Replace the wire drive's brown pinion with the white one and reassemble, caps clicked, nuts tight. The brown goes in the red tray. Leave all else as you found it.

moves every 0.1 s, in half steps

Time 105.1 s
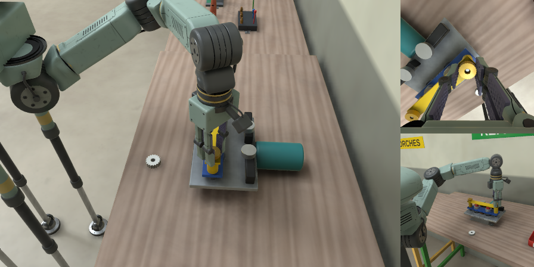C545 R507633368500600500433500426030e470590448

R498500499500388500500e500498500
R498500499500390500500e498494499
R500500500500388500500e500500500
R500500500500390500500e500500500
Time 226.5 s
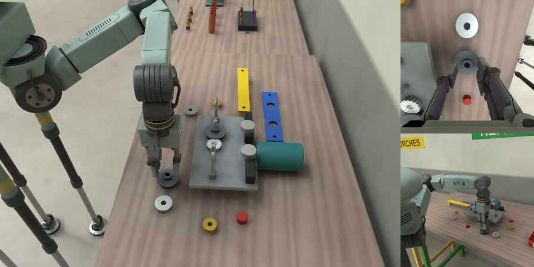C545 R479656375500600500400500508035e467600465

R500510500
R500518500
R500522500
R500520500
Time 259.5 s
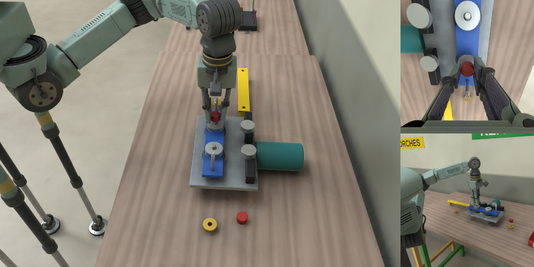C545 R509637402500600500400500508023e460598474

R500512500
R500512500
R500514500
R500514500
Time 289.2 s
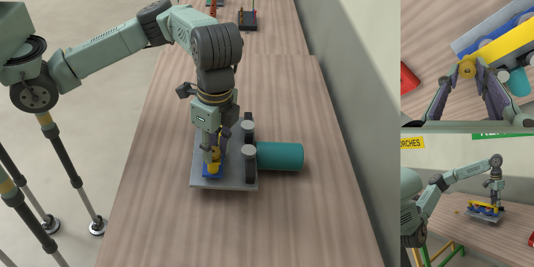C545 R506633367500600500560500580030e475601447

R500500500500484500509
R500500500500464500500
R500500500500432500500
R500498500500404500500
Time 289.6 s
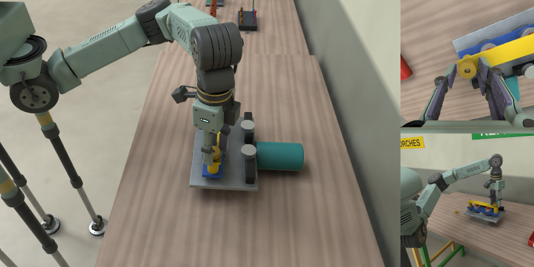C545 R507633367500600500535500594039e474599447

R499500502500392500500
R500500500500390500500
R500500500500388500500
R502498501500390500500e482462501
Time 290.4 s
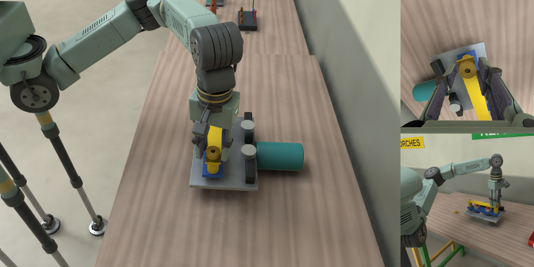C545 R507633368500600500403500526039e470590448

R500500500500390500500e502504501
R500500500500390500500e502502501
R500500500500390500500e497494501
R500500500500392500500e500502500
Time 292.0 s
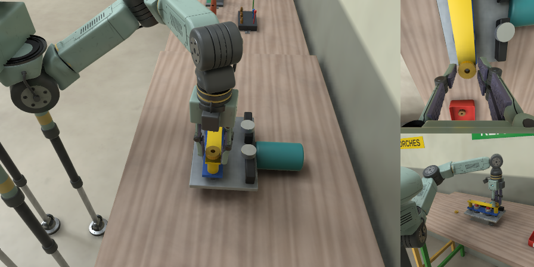C545 R507633367500600500599500488039e468586448

R500502500500464500500
R500500500500496500500
R499500502500518500500
R502500501500538500500e510518502
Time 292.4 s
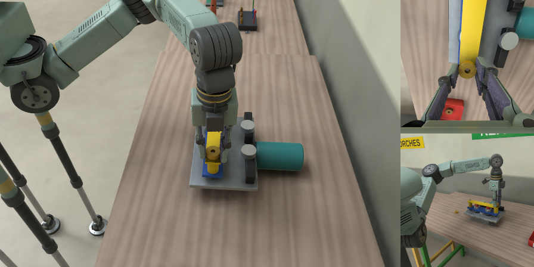C545 R506633367500600500600500499030e467585448

R502500501500570500497
R500500500500596500500
R500500500500608500496
R500500500500610500508
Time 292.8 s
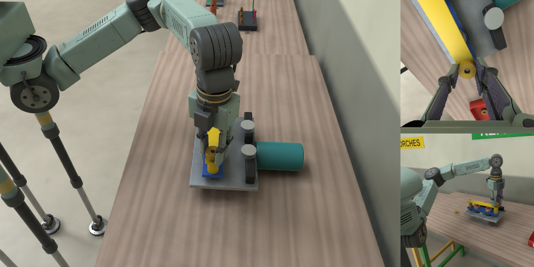C545 R506633367500600500579500439030e471591448

R500500500500612500500
R500500500500612500500e517536496
R500500500500612500500
R500500500500608500500e505512498
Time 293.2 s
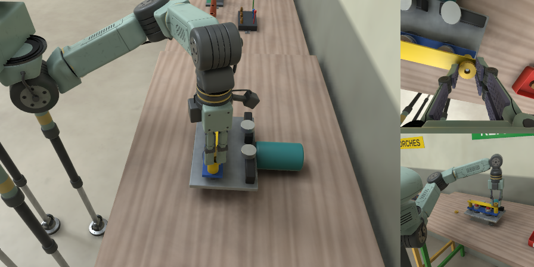C545 R506633367500600500508500400030e474598448

R500500500500612500500e500498500
R500500500500610500500
R500500500500610500500e500500500
R500500500500612500500e498496499
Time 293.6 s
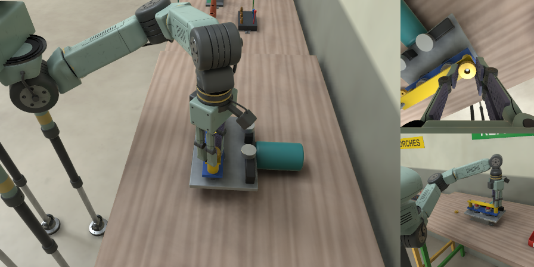C545 R506633367500600500431500427030e474599448

R500500500500612500500
R500500500500610500500e499494497
R500500500500610500500
R500500500500612500500e501498498
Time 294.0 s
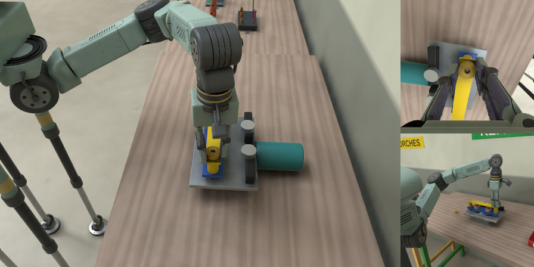C545 R506633367500600500400500502030e474599448

R500500500500612500500e499494497
R500500500500610500500
R500500500500612500500e500500500
R500500500500610500500
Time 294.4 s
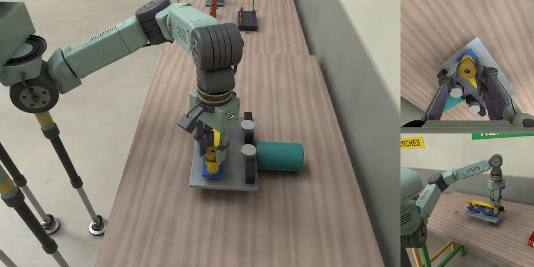C545 R506633367500600500435500576030e474599447

R500500500500610500500e503504499
R500500500500612500500e497494501
R500500500500610500500
R500500500500608500500e500500500
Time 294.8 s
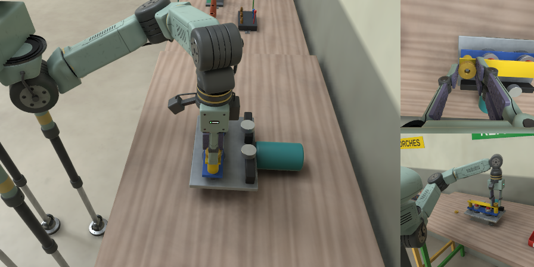C545 R506633367500600500513500599030e474599447

R500500500500594500500e495490502
R500500500500572500500
R500500500500542500500
R500498500500514500500
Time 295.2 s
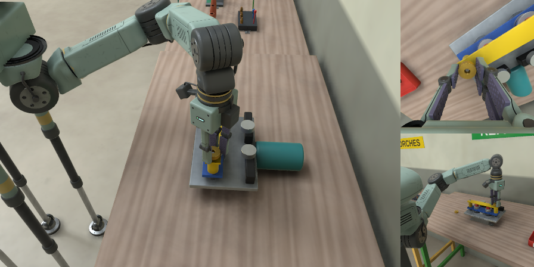C545 R506633367500600500562500578030e474599447

hold
hold
hold
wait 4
R502496501500484500510
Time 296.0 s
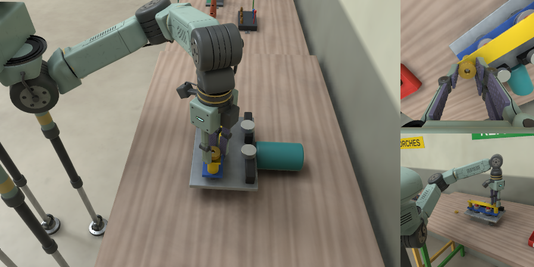C545 R506633367500600500562500578030e474599447

R502496501500462500509
R500498500498434499500
R500500500500410500500
R500500500500398500500
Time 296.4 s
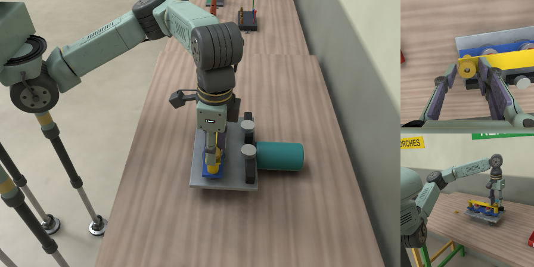C545 R507633367500600500512500599039e473596448

R499500502500396500500
R499500502500398500500e483464504
R500500500500398500500
R500500500500398500500e498494499
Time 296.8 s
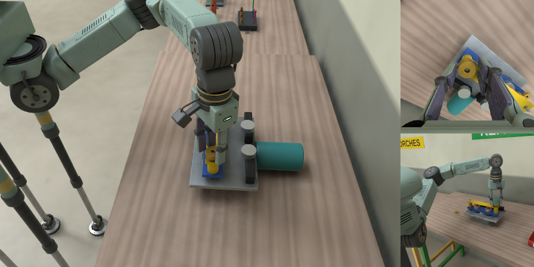C545 R506633368500600500439500579039e469589448

R500500500500396500500
R500502500500396500500e503506499
R500498500500398500500e500502500
R500500500500394500500e504510500
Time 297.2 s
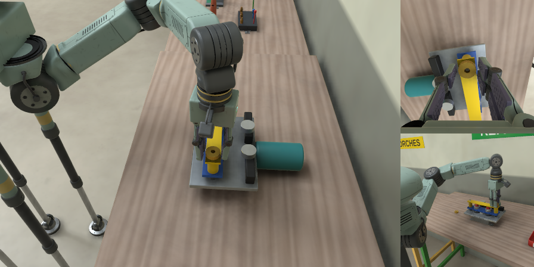C545 R507633368500600500401500513039e470589448

R500500500500394500500
R500502500500396500500e502502501
R500498500500398500500e502504501
R500500500500398500500e498498499
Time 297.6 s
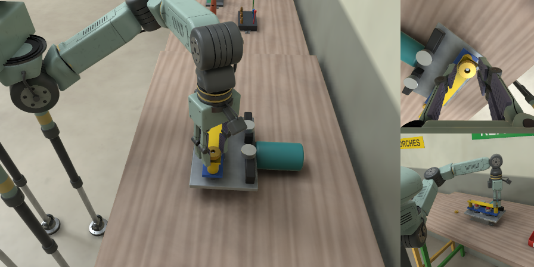C545 R507633368500600500421500439039e470590448

R500500500501396498500e500500500
R500500500500394500500
R500500500500394500500e503502499
R500500500500396500500
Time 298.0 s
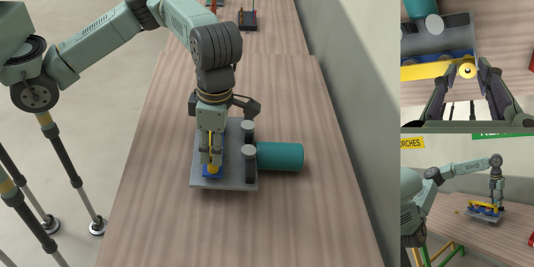C545 R506633368500600500487500401039e470589448

R500502500500398500500e500502500
R500498500500396500500e503504499
R500500500500398500500e504508500
R500500500500398500500e500500500
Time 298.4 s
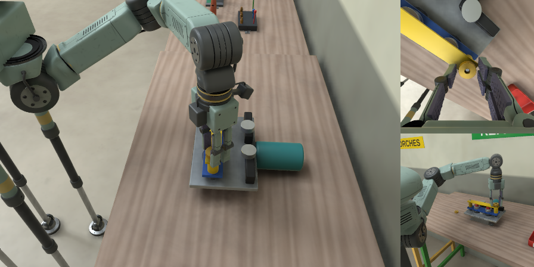C545 R507633368500600500561500420039e470590448

R500500500500400500500e496494498
R500498500500416500500e503504499
R500500500500440500490e506510500
R500502500500470500500
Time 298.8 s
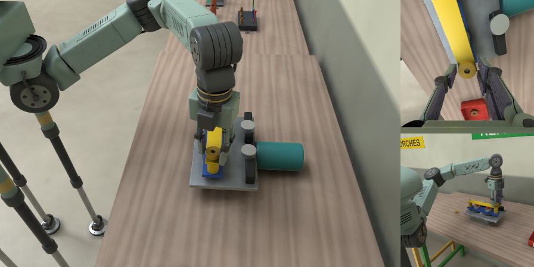C545 R507633368500600500593500464037e470590448

R500500500500498500500
R500500500500520500500
R501500498500538500497
R501500498500568500500
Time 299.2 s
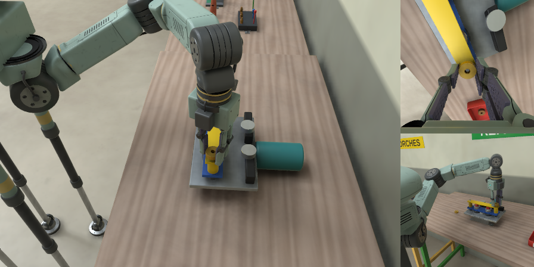C545 R506633368500600500584500445030e471592448

R500500500500596500500
R500500500500608500500
R500500500500610500500e515534495
R500500500500610500500
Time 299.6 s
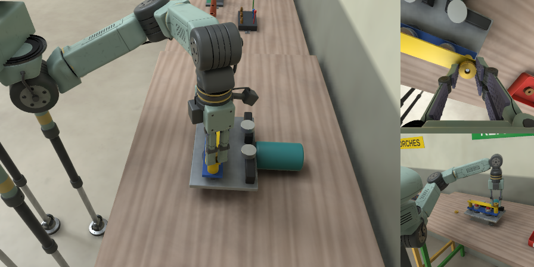C545 R507633368500600500518500402030e474598448

R500500500499612502500e500502500
R500500500499610502500
R500500500500608500500e500500500
R500500500500610500500e499498502
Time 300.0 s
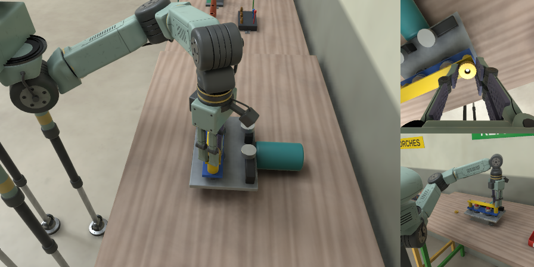C545 R507633367500600500439500421030e474599447

R499500502500612500500
R499500502500610500500e499500502
R499500502500612500500e497496501
R499500502500612500500e497494501
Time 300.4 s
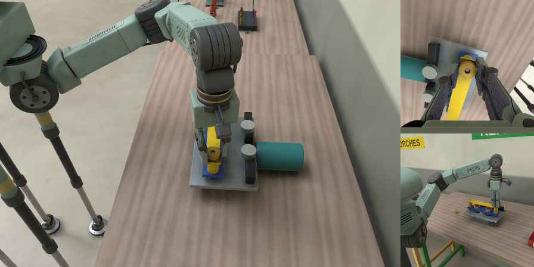C545 R507633367500600500400500491030e474599448

R499500502502608501500e498494499
R499500502502612501500
R499500502500610500500e500498500
R499500502500612500500
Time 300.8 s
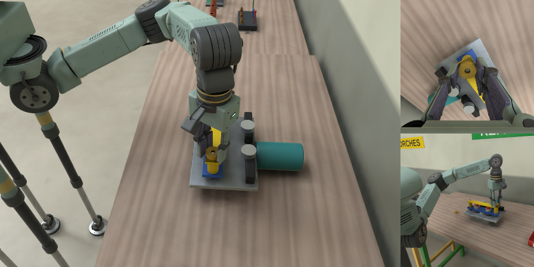C545 R506633367500600500427500568030e474599448

R501500503500610500500e503506499
R501500503502610501500e496492498
R501500503502610501500
R501500503500612500500e500498500
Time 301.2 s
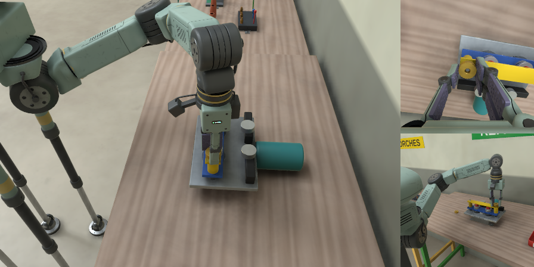C545 R506633367500600500502500600030e474599447

R501500503500606500500e497492503
R501500503501594498500
R501500503501574498500
R502500501500542500500
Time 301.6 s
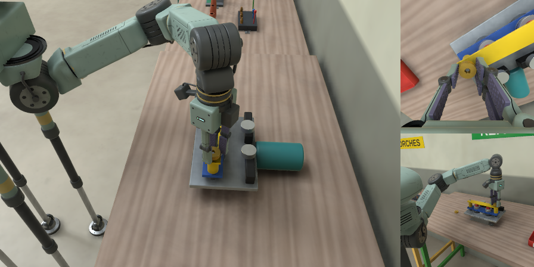C545 R506633367500600500561500580030e474600448

R502500501502514501500
hold
hold
R501500503501482498509
